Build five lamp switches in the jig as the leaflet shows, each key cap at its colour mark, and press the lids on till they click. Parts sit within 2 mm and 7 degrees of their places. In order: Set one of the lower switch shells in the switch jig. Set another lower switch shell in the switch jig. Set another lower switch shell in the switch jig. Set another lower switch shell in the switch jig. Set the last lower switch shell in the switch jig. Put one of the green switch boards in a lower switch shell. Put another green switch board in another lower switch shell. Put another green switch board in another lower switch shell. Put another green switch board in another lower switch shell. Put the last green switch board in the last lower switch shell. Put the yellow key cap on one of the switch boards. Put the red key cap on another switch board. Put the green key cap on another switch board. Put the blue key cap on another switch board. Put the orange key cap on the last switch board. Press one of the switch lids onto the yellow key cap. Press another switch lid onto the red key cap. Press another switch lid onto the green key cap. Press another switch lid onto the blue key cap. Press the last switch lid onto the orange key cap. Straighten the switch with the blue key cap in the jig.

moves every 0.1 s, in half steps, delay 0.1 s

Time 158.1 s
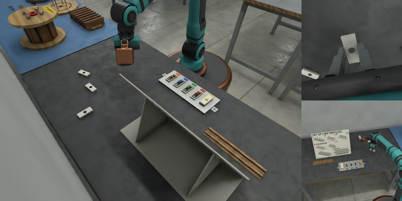C548 R475642440499600500600501499025

R634496428498542498500
R634498430498542498500
R634498430500542498500
R632498431500542498500
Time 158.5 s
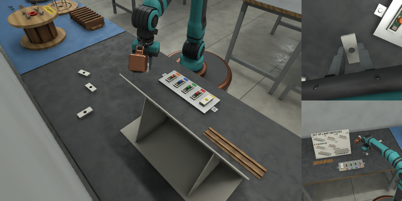C548 R496642428500600500597500476025

R632498429500542498500
R632498429498542500500
R632498429498542500500
R632498431498542500500
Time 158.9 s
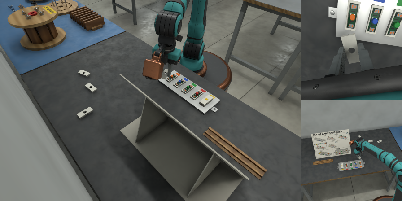C548 R518642416500600501588501453025

R630500431498542498500
R621510437500538498500
R608520443500534498500
R580532458500524498500
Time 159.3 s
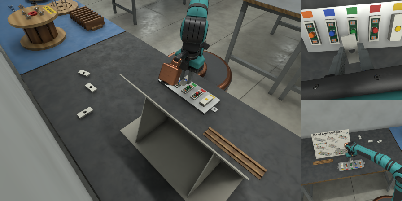C548 R539643405499600500575501434025

R552540473498516498500
R527538489
R511530496500504500500
R504514501500502500500
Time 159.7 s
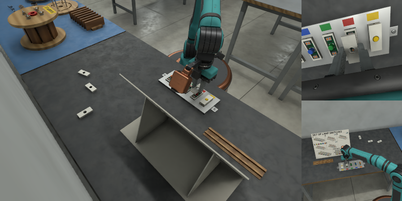C548 R549649399500600500567500426025

hold
hold
hold
R500498502
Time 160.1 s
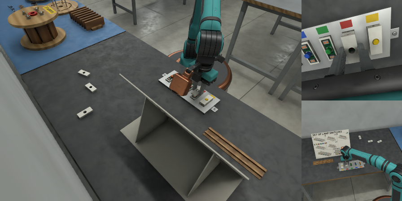C548 R550651399500600500566500425025

hold
hold
R498498502
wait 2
R500504502
R500510502
R500516502
R500514502
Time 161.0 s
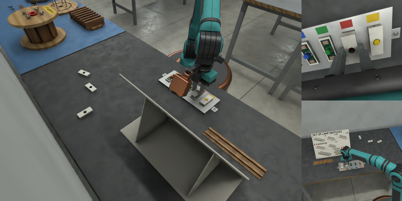C548 R550653399500600500566500425025

R501512504
R501510504
R501512504
R500514502
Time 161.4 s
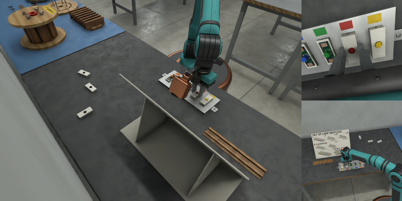C548 R550655399500600500566500425025

R500516502
R500520502
R500520502
R500518502
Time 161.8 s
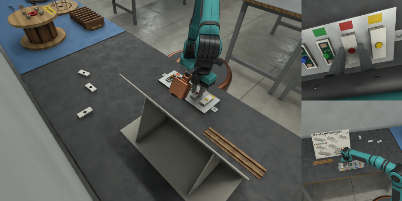C548 R550655399500600500566500425025

R500508502
R500500502
hold
R500498502
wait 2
R500500502498500500512
hold
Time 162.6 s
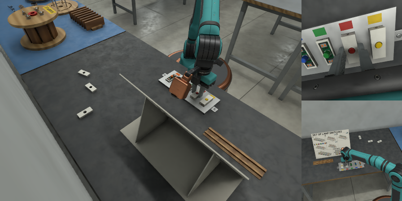C548 R550655399500600500566500425025

hold
R500496502500500500500
R501494504
R500482502
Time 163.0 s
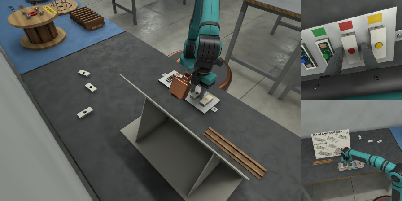C548 R550656399500600500566500425037

R499468504
R487446506500504500500
R468430514500512500504
R431430524500526500500
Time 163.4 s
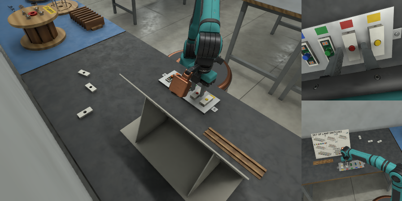C548 R549652399500600500566500425037

R396444534500538500500
R371464540500546500500
R361482542500550500500
R357492541500550502500
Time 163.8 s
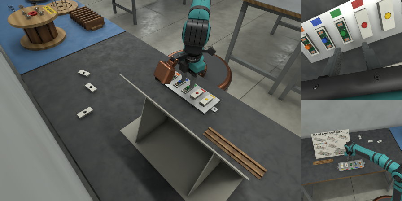C548 R535642403500600500552500415041

R356496539500552502500
R354498535500552502500
R352498533500552502500
R351498531500552502500
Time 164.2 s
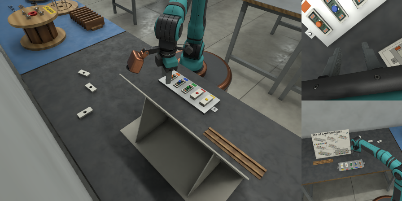C548 R512642409501600500526499403041

R351498530500552502500
R352498525500552502500
R351498521500550502500
R351498517502550502500
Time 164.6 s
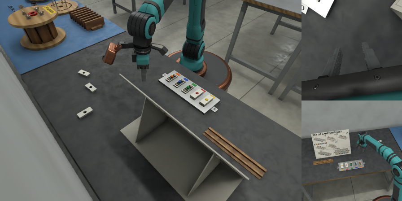C548 R485642414500600499493499400041

R350498515500550500500
R350498511500552500500
R349500507500552500500
R348500504500552502500
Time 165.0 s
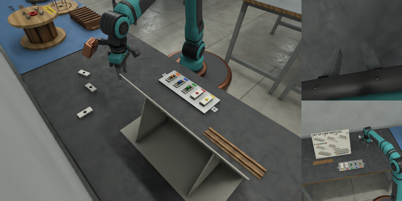C548 R464642416501600499468500405041

R352504499500552502500
R361514495500548502500
R379524494500542502500
R410536493500530500500
